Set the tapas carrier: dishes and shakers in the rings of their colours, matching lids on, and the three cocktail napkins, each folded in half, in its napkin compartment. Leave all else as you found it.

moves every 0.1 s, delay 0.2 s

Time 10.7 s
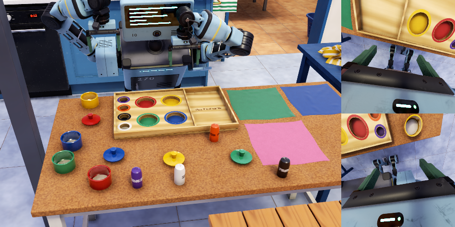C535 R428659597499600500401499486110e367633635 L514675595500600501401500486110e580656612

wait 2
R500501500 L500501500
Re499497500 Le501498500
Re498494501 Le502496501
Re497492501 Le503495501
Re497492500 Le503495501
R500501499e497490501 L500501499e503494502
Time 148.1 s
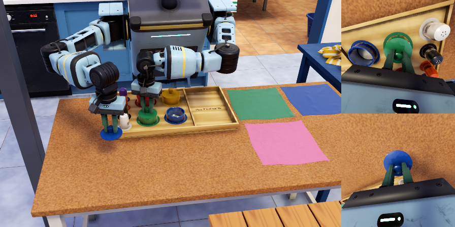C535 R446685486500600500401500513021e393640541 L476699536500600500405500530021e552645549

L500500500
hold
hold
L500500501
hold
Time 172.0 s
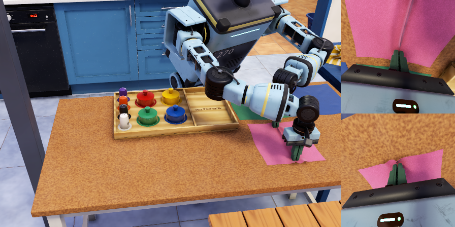C535 R610714480500600500400500492002e542653514 L606714532500600500400500493002e659656589

R500483500 L500483501
R500480500 L500480501
R500479500 L500479500
R500478499 L500478500
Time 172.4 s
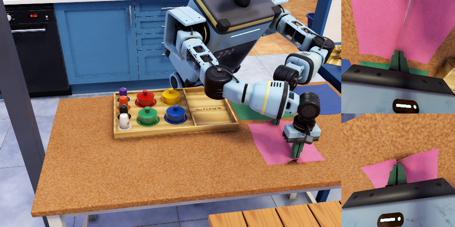C535 R610709480500600500400500492002e541650513 L606708532500600500400500493002e660652588

R500478500 L500479501
R500478500 L500478501
R500479500500501501500 L500479500
R500479500 L500479500e499486498
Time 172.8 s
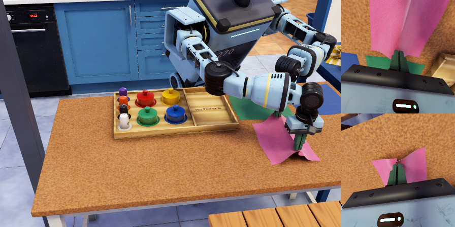C535 R610699480500600500400500492002e541645512 L607699532500600500400500493002e660648588

R500478500 L500479500e499484498
R500479500 L500479501
R500479499 L500479501
R500479499 L500478500
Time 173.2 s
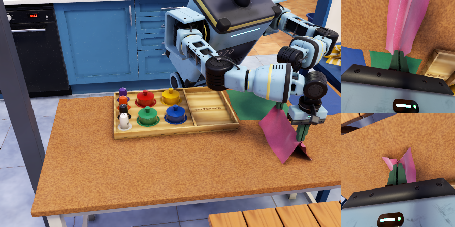C535 R610689480500600500400500493002e541640512 L607689532500600500400500493002e660642587

R500479500 L499478500
R500479500 L499479501
R500482499 L500482501
R500486499 L500487500
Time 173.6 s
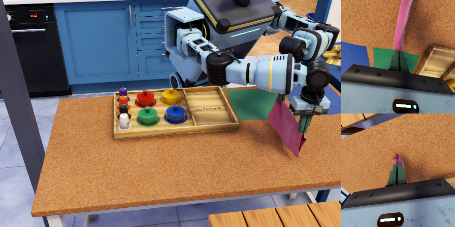C535 R610680480500600500400500493002e542635513 L606680532500600500400500493002e659637587

R500491499 L500491500
R500494499 L500494500
R500498500
hold
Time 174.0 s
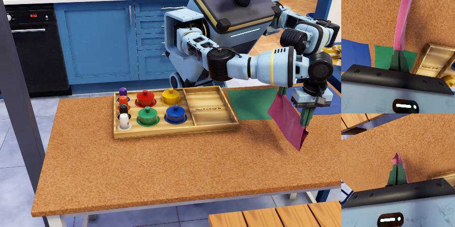C535 R610674480500600500400500493002e543633513 L606674532500600500400500493002e659635587

hold
hold
hold
hold
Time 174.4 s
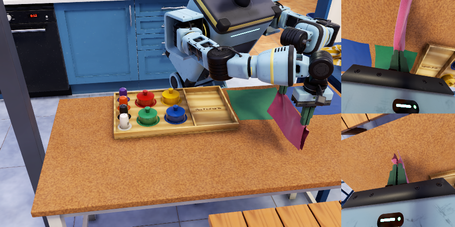C535 R610674480500600500400500493002e543633513 L606674532500600500400500493002e659635587

hold
hold
hold
hold
